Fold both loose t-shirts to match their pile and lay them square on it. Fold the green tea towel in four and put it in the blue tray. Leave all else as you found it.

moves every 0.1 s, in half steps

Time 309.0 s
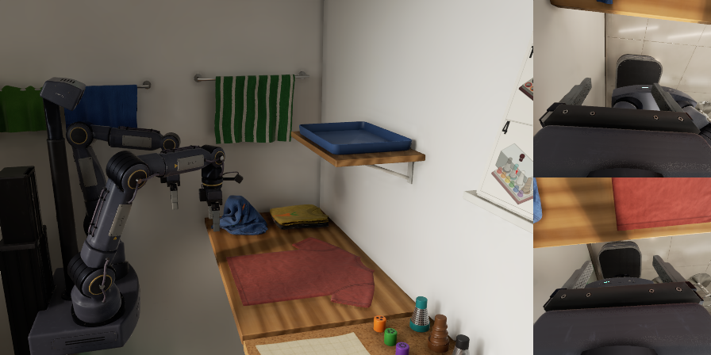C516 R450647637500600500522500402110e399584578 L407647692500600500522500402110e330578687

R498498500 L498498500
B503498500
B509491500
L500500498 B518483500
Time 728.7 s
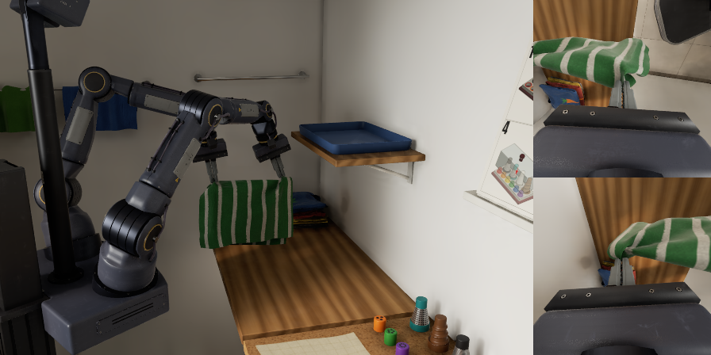C516 R507608646531593518409535479001e452541566 L452608634512598513404514478002e370529620

hold
hold
hold
hold
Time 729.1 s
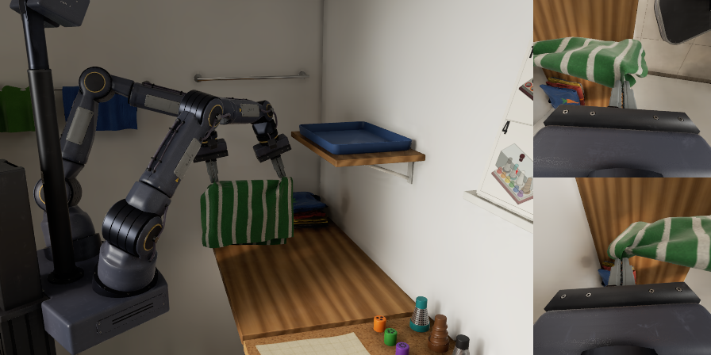C516 R507608646531593518408534479001e452542567 L452608633512598513404514478002e370529620

hold
hold
hold
hold
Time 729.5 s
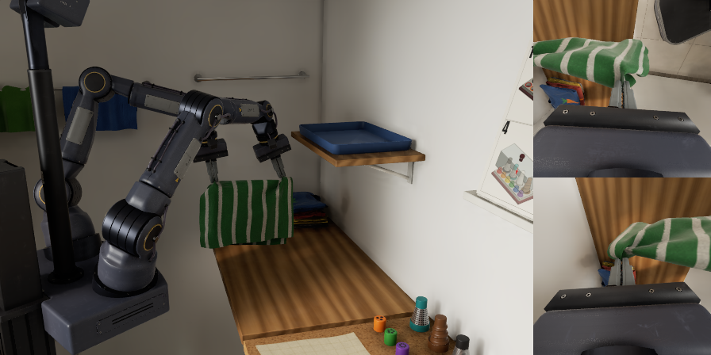C516 R507608646531593518408534479001e452542567 L452608633512598513404514478002e370529620

hold
hold
hold
hold
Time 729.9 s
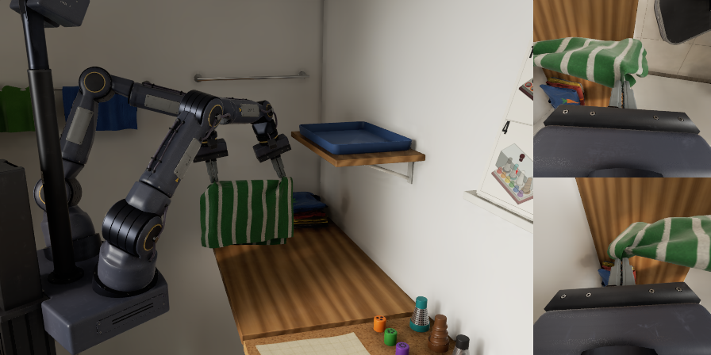C516 R507608646531593518408534479001e452542567 L452608633512598513404514478002e370529620

hold
hold
R504502500501500494500 L504502500
R508506501503500488500 L510506501500500496500
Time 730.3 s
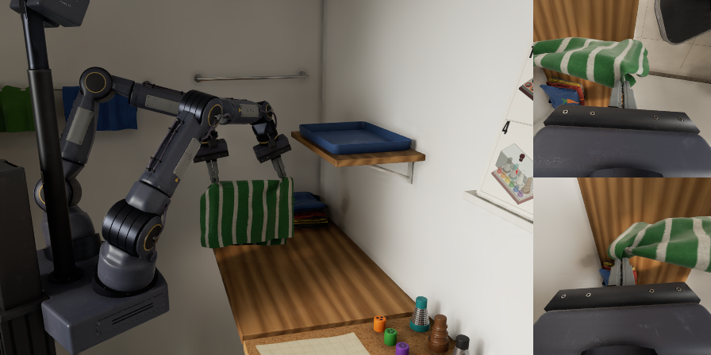C516 R508609646533592518409537479001e452541567 L453608633512598513404515478002e370529620

R514512503504500482500 L516514502501500494500
R520518502506500479500 L520522502503500492500
R524528498508498483500 L526530501505500492500
R529534493507498489500 L529534495507500495500
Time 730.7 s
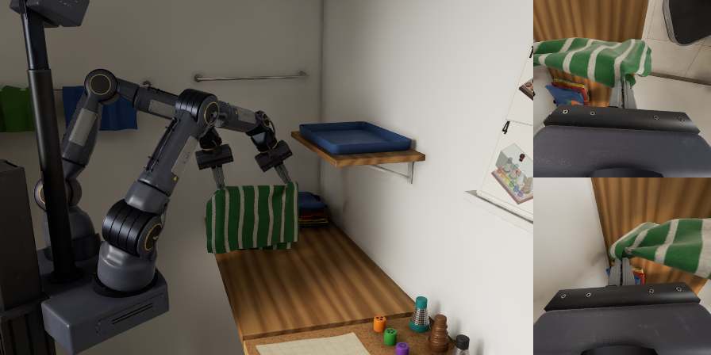C516 R513614646544587523415549481001e450540567 L458614634517597516404520478002e374531620

R528538485507498493500 L525538486508498499500
R522542480508496497500 L522540478510498499500
R515540471508494501500 L515540471510498501500
R511534467508496505500 L509536467508498503500
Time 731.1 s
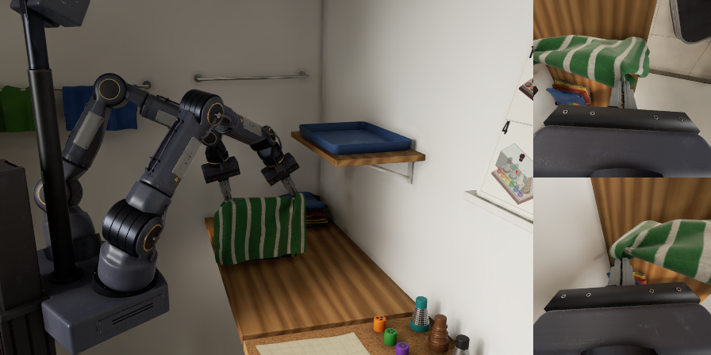C516 R517623642545585528416551481001e453541564 L463623629516596522405520478002e381533616

R510534465507496507500 L508534465508498503500
R508534463507494507500 L508534463510498503500
R508532461508494505500 L508534461510498503500
R508532461507496507500 L506534460508498503500e534518457
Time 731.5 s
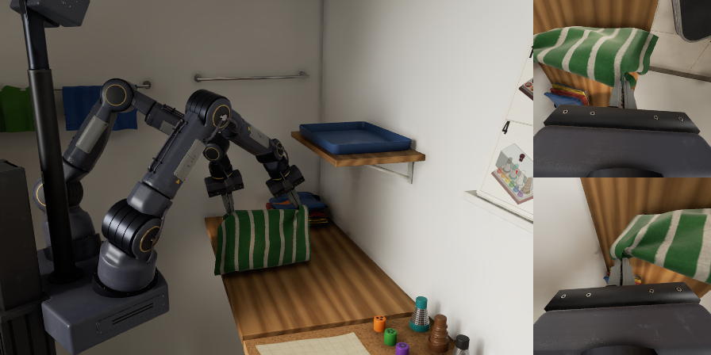C516 R520630633539585535414547480001e458540558 L465631621513595529404519478002e388536609

R508532463507496507500 L506532462508498505500
R506534462507496509500 L506532462508500505500
R506532462505496509500 L506534464508500505500
R506532462505496509500 L506534462508498505500
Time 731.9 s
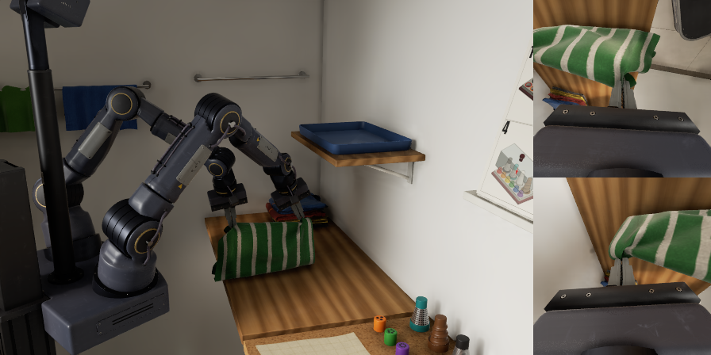C516 R522638625532586540412542480001e464542550 L467638613509594534404517478002e395540600

R506532462505496509500 L506532462508498505500
R506532460505498509500 L504532462508498505500
R506532462507498507500 L504532462508500505500
R506532462507496507500 L506532462508500505500
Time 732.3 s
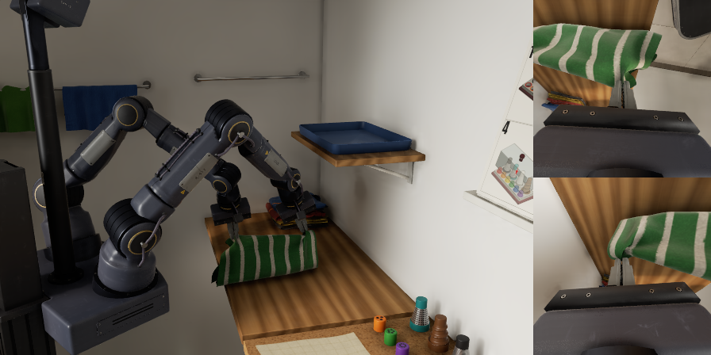C516 R524646617526586544410538480001e471546542 L469646605505592540403514478002e402546592

R506532462505496509500 L506532462508498505500
R506534462505496509500 L506534462508498503500
R504534462507496507500 L504534462508500503500
R506530462507498507500 L504532462506500503500
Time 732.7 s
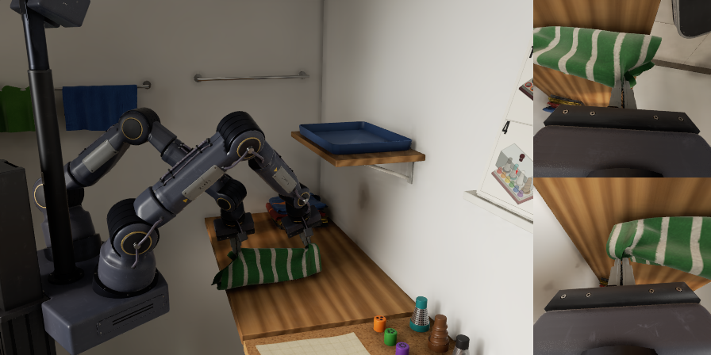C516 R525653609520585549408533479001e478551533 L471653596501589545403512478002e407554584

R506528464505498507500 L506530462506500505500
R505528466505498507500e529538451 L505528466506498505500
R503522472506498505500e524534458 L503522474506498503500
R502516478504498504500 L500516480504500500500
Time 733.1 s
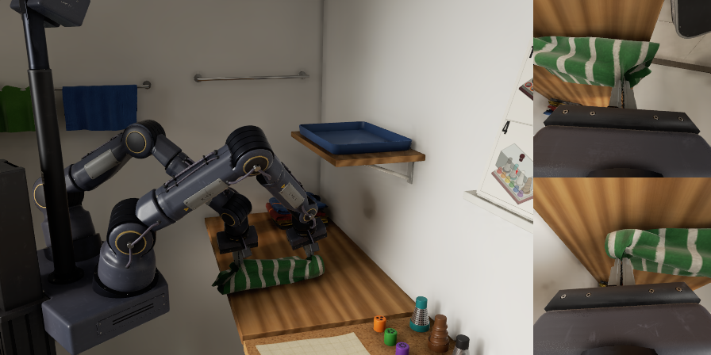C516 R527659602515584553407530479001e484558523 L472659590498587549403511478002e411561578

R499506492 L497508490
L498500498500500500500
hold
hold
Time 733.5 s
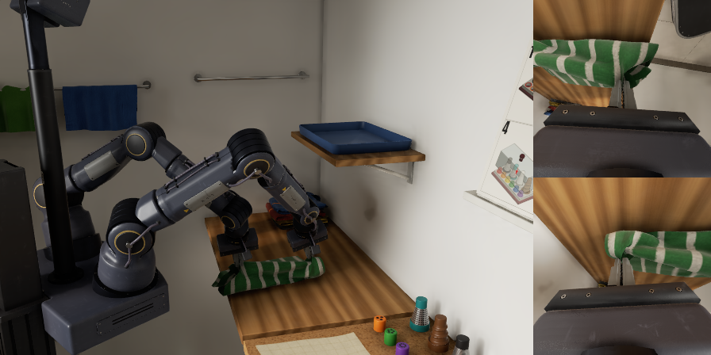C516 R527660601514584553407529479001e484559521 L473660589498587549403511478002e412563577

hold
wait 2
R498498498 L496500498
R499500492502500500500 L499500492
R502502484 L502502484502500500500
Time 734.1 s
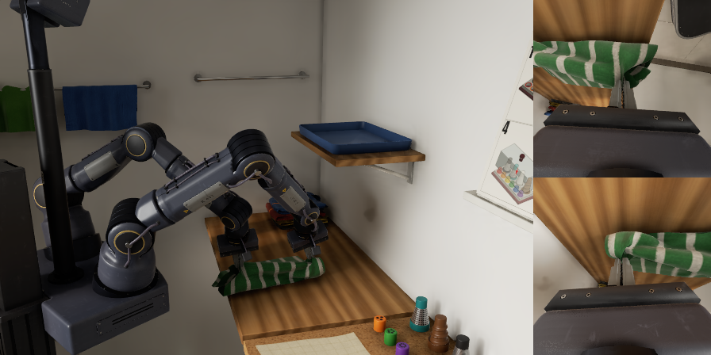C516 R527660600514583553407529479001e485560520 L473660588498587549403511478002e412563576

R505504474502500502500 L505504474504500502500
R505506466502498504500 L505506466
R506508462504498504500 L506508462504500502500
R506510460504500504500 L506508460
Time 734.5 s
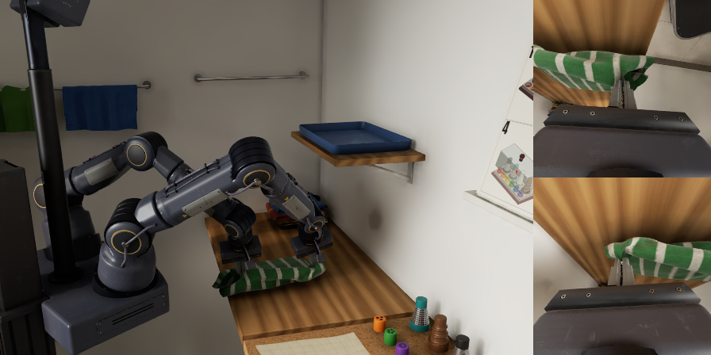C516 R529662593511583555406527479001e485563514 L475662581496585552403509478002e413568572

R506510460503500506500 L506510460504500502500
R506510462504498504500 L506512462
R506512462502498504500 L506514462504500500500
R506514460502500504500 L506514462
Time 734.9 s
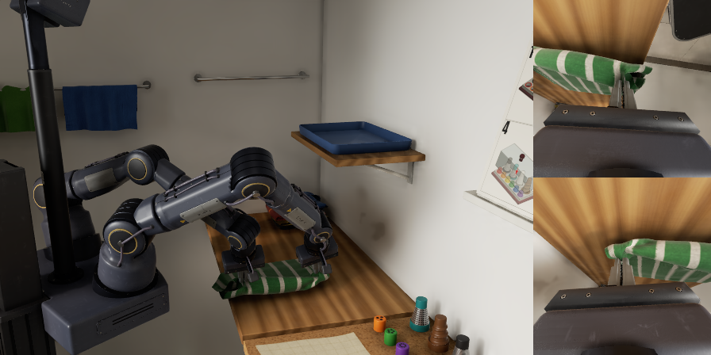C516 R531665585508582556405523478001e486567506 L477665572495584554403509478002e415576566

R506514462 L506516462502500502500
R506516464502500502500 L506516462502500502500
R505518466502498504500 L504518464502500502500
R505518466 L503518468
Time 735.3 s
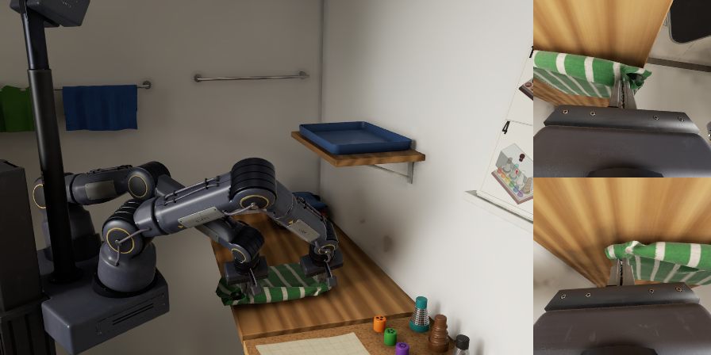C516 R533669577505582557405521478001e486571500 L478669564494583555403507478002e416587562

R503514472502500502500 L502514476502500500500
R500508482 L502510482502500500500
hold
R498500498
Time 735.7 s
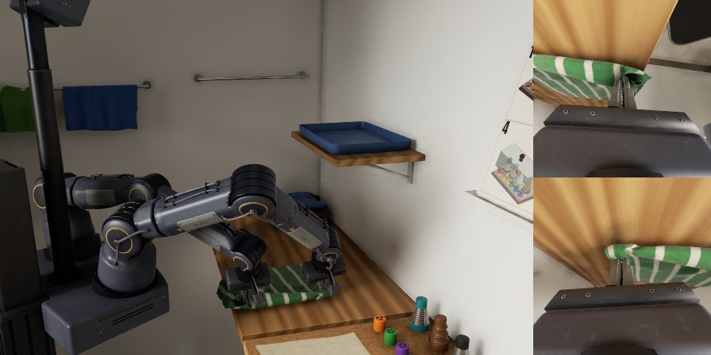C516 R534671573505581558405521479001e486573497 L479671561493583556403507478002e416594560

R498498500
hold
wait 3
L496498502
hold
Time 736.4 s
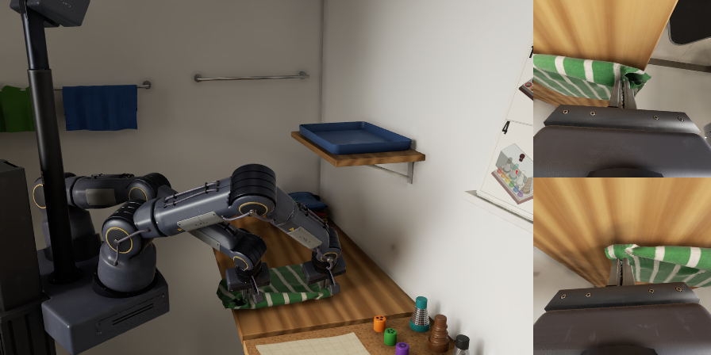C516 R534671573505581558405521479001e486573497 L479671561494583556403507478002e416594560

hold
R494502497498500502500 L492502497
R491508493498500504500 L491508493498500502500
R489510491495500506500e502508498 L489510491496500502500
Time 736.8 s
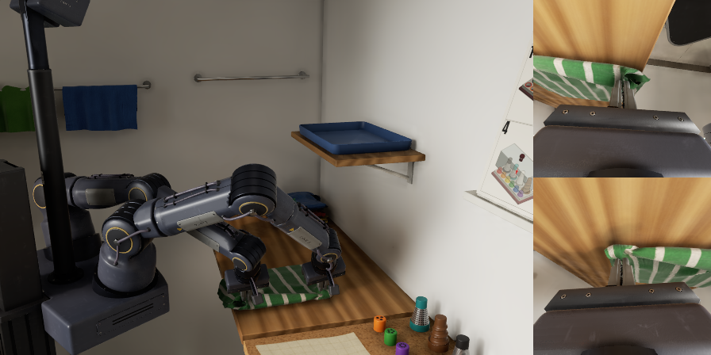C516 R533672573504582557404519478001e486573498 L479672560493583555403507478002e416594559

R489510491495500506500 L489512491
R491510493495500506500 L489510491496500500500
R491510491495500506500 L491510493
L492506495
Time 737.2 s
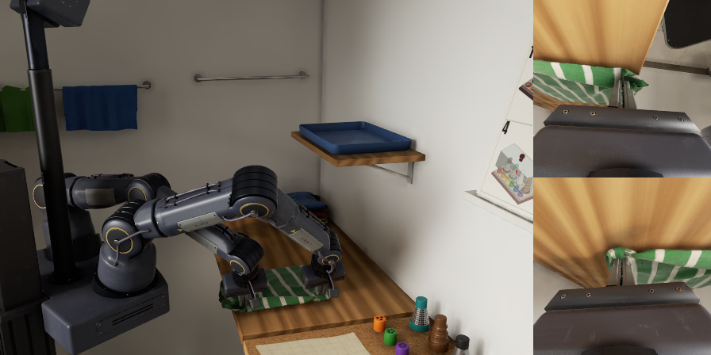C516 R531674570500584554403514478001e487574498 L477675559493584553403506478002e416594559

hold
L496498500498500500500
hold
hold
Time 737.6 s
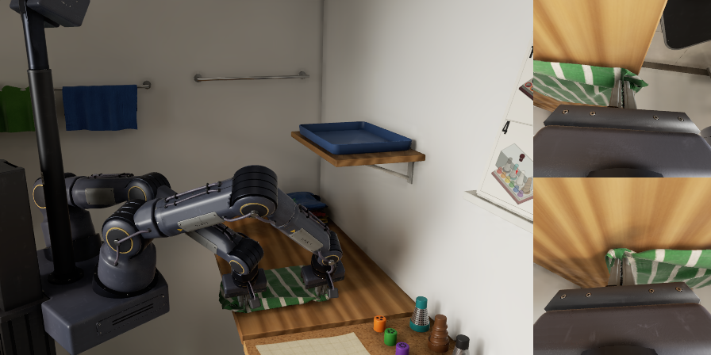C516 R531675571500584554403514478001e487574498 L477675558493585553403506478002e416593559

R498498500500500500510 L496500500500500500510
R500500500500500500509 L494500499500500500511
R502500502 L490500499
R502500502500500500512 L488500499500500500521
R502498502 L488498499
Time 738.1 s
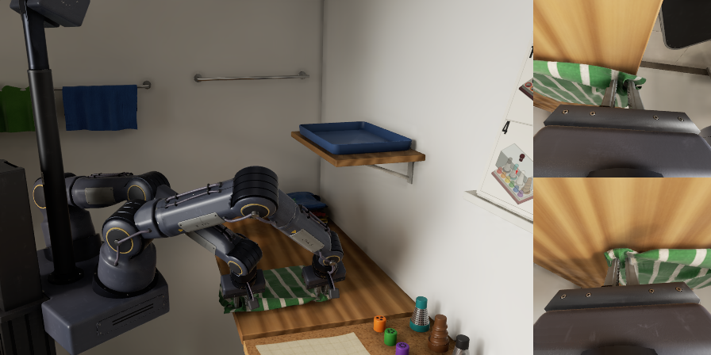C516 R532675571500584554403514478010e487575499 L476675558493585553403505478023e416592559

R502498500500500500512 L486498499500500500508
L488498499
R500498500500500500504 L488498499500500500505
L490498499
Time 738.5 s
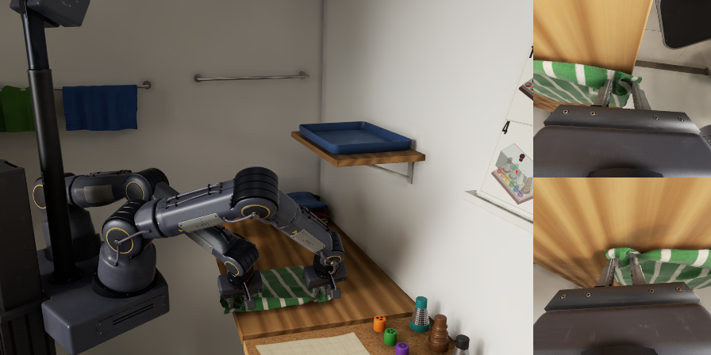C516 R533675571499584554403514478026e488575499 L474675558493585553403505478036e415590559

L492498499
hold
hold
R498484496498502498500 L498486496498500500500
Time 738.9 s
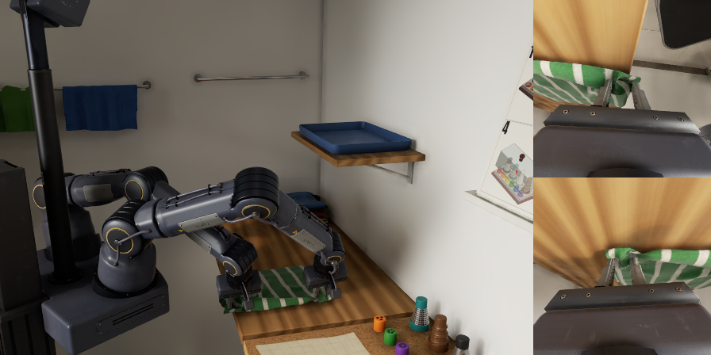C516 R533675571499584554403513478026e488575499 L473675557493585553403505478036e415589558

R497470490496502498508 L499474490496500500503
R493458487492500497500 L499460488492500497500
R491452487490500497510 L499452490490500497504
R490452497488502499500 L500450500486500497500
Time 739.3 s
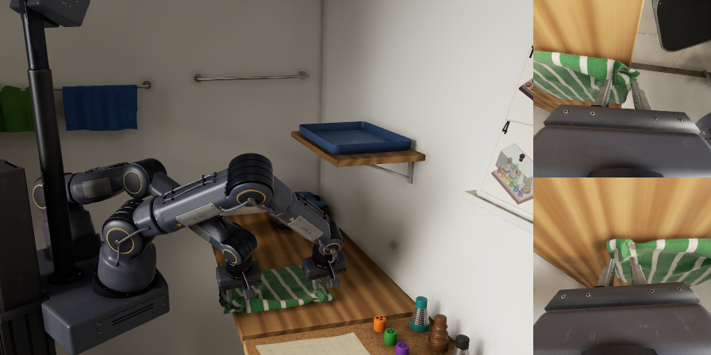C516 R532667568501587550403514478026e484567500 L474667555494587548403506478040e414583560

R489456509484502498511 L499454512484500498500
R485460527482502498500 L499458528484500498500
R482464540484502498500 L498460542484502498500
R481468550484502498500 L495464554484502496500
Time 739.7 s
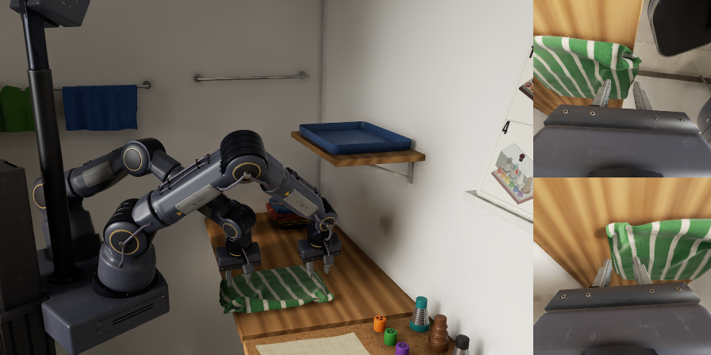C516 R530659573503592540403513478037e481557509 L474659561496592538403504478040e413569569

R481470554482502498500 L494468560484500496500
R480478556482502498500e496484558 L494476560484500498500
R478484556484502498503 L494482558484500498500
R481492552484502498500 L492490556484500498500
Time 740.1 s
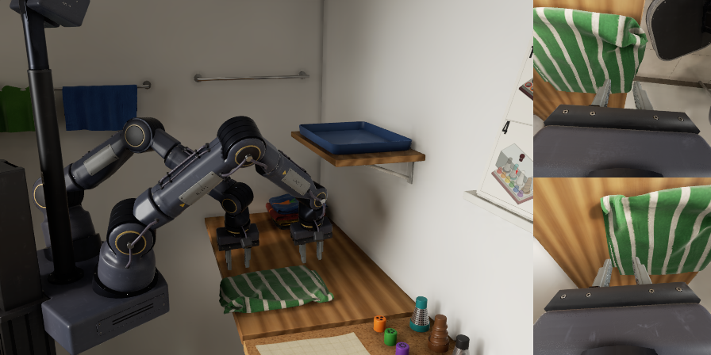C516 R526654585505596527403511478037e479552522 L473653574498596526403504478040e410558583

R481496550484502498500 L493496554484500498500
R479500550486502501500 L493498554484500498500
R481498554486500499500 L492498556484500498500
R481500552484500498500 L491498553486502499500
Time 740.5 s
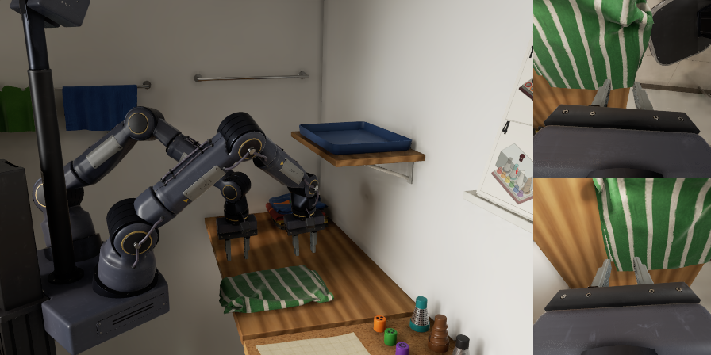C516 R522654596505599516403509478040e479552535 L472653585499599514403502477040e408554596

R479500554484502498500 L490498555486502499500
R481502552486502499500 L491500553486500499500
R481502550486500499500 L491498553486500499500
R484502539490500499500 L492498543488500499500
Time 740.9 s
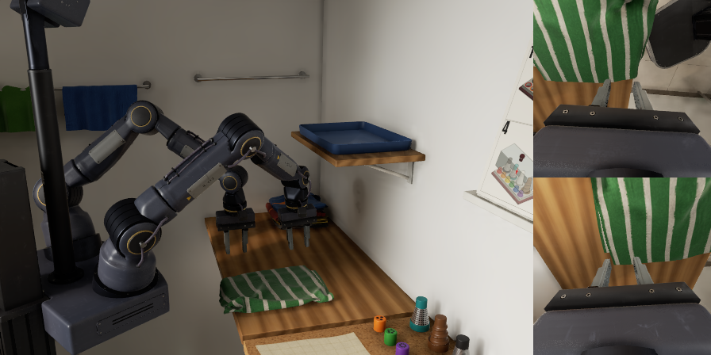C516 R518655608506600505403507478040e477555549 L470653597500600504402501478040e406552609

R487500529492502499500 L491498529492500499500
R493500513 L495498514
hold
R498498500
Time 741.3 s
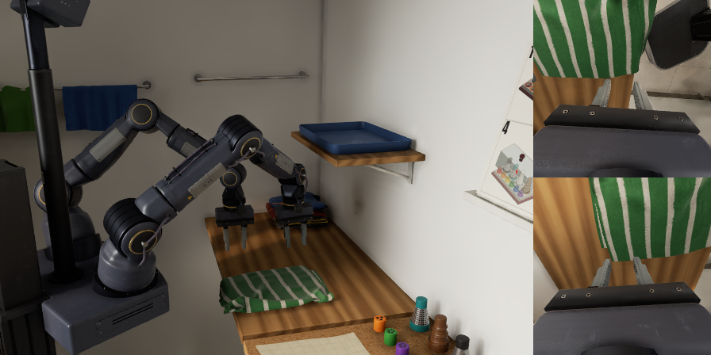C516 R517655612507600501403507479040e477557554 L470653601500600500402500478040e404552613

L496500500
R498498502500498500503
R498498498500492500500
R501498492500486500508e509506487
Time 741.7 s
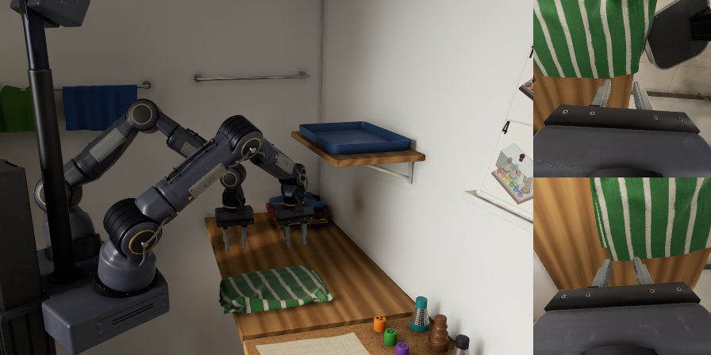C516 R517656612506600501403507476043e477557554 L470653601500600500402500478040e404552613

R503500486500478500500
R506502480498472500506
R504502480498468500500
R504504480498468500505
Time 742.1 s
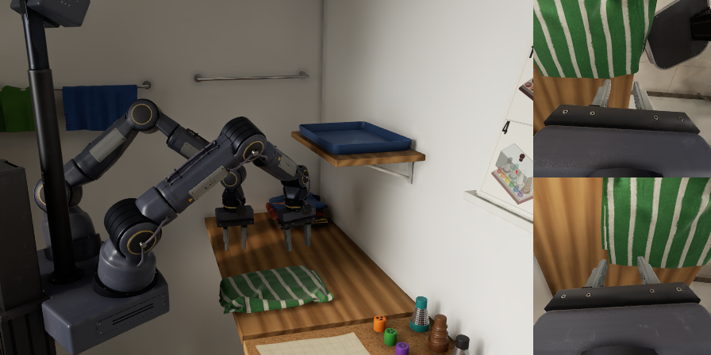C516 R518656609506600502408506460054e479557550 L470653601500600500402500478040e404552613

R504504482498466500500
R506504482498466502506
R506504482498466502500
R506506482498466500506
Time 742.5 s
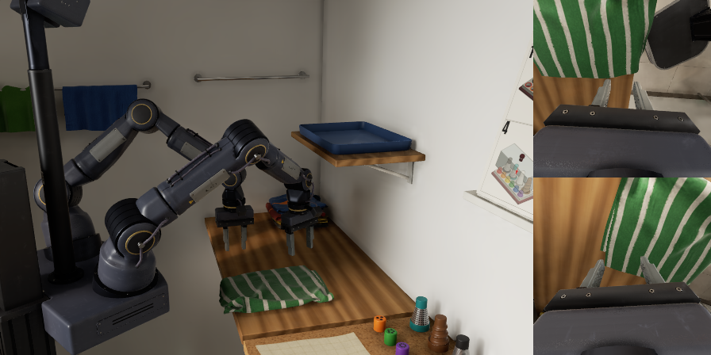C516 R520657604505600502424505436065e481559546 L470653601500600500402500478040e404552613

R504506482498466500500
R504506484498466500506
R504506484498466502500
R504508484498468502506e514516485
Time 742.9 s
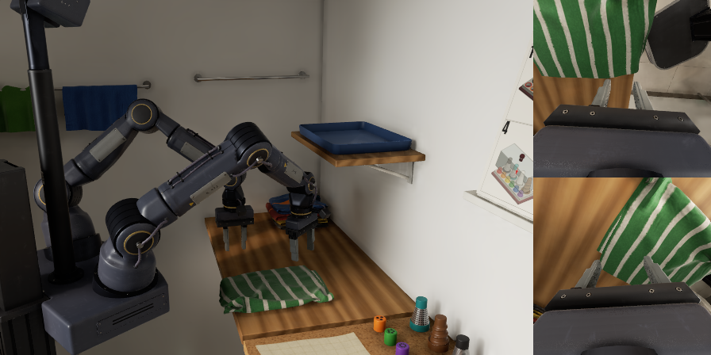C516 R522659601504600501442503418077e483560544 L470653601500600500402500478040e404552613

R504508484498466500500e514516485
R504508484498466500506
R503506486498466502500
R504506484498468502506
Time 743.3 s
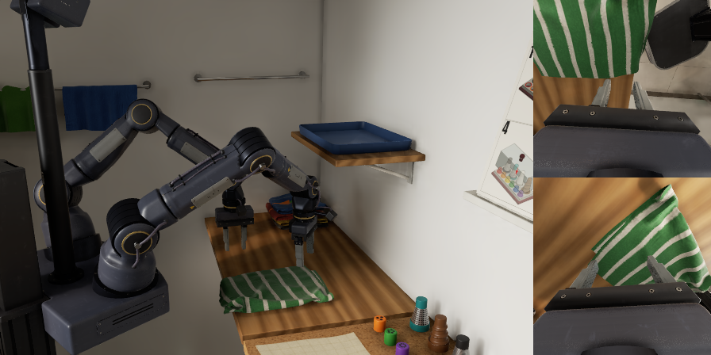C516 R523661598503600501465501406089e485562540 L470653601500600500402500478040e404552613

R504508484500466502500
R504510484500466502507
R503510486500466500500
R503512488498466500506
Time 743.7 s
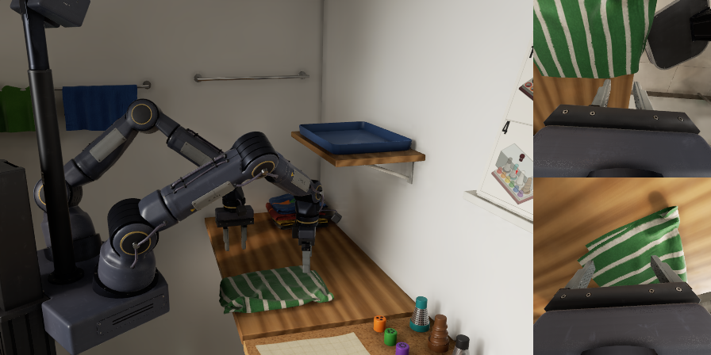C516 R525664594501600501490501401102e487564537 L470653601500600500402500478040e404552613

R501516490498466502500
R501520492500466502500
R498526496500472500500
R496534500500478500500
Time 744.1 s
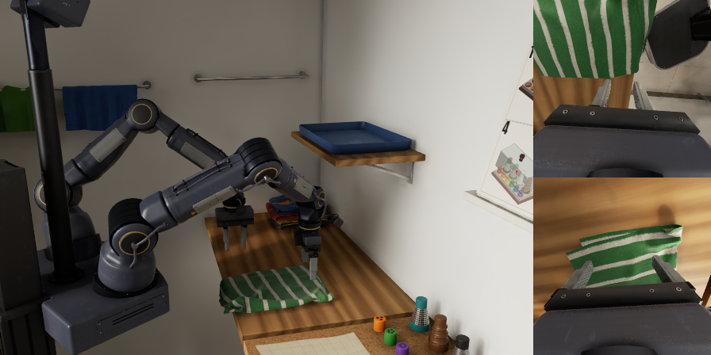C516 R525669593500600500514500401108e489568537 L470653601500600500402500478040e404552613

R496536502500486500500e514530503
R498530500500492500500e512528501
R498516498500496500500
hold
